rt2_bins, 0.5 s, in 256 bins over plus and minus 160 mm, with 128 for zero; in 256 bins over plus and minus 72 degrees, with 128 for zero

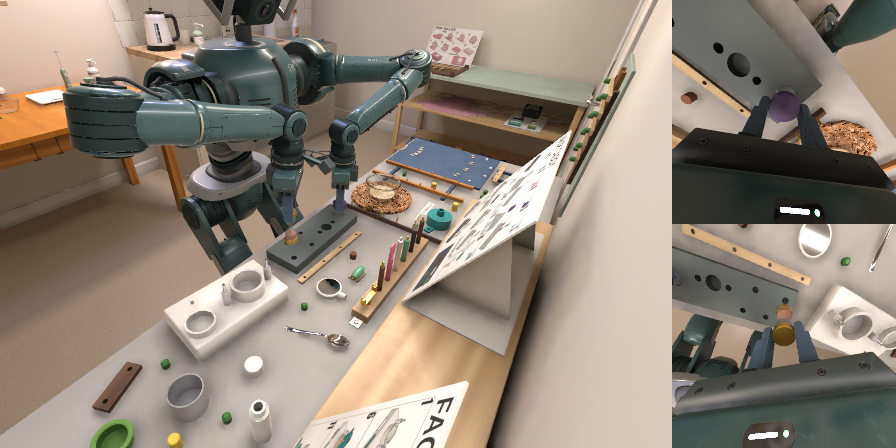R 299 -162 160, -1 0 -100, 52 -86 -1, 28. L 286 68 67, 1 -1 -100, -50 86 -2, 40. Base. Camera 741 -650 605, -44 68 -59, 82 57 4

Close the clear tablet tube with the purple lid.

0 128 128 128 128 128 128 255 128 128 128 128 128 128 186 128 128 128
